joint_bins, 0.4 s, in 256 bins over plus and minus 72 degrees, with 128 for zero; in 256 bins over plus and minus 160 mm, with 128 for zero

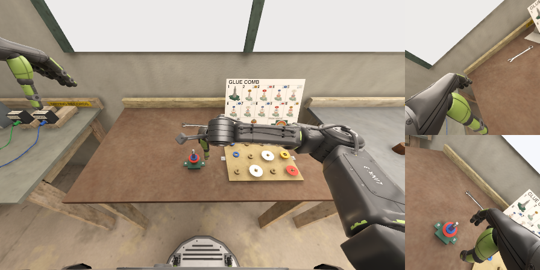R joints 78 26 -84 117 44 -87 79, 450 -4 123, 1 2 -100, 98 19 1, 70, tips 15 4 124, 24 89 126, 6 90 125, -10 40 66, -21 39 59. L joints 106 74 -63 103 86 -98 27, 433 393 381, 0 0 -100, -100 0 0, 96, tips 15 12 123, 21 -106 124, 4 -106 125, -13 -107 122, -28 -104 102. Torso joints 453. Base. Head 0 46. Camera 104 4 561, 69 0 -72, 0 -100 0

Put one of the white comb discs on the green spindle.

123 154 126 146 123 128 136 187 128 128 128 128 128 128 128 128 128 128 128 128 128 128 128 128 128 128 128 128 128 128 255 128 128 128 128 128 128 128 128 128 128 128 128 128 128 128 129 128 128 128 128 128
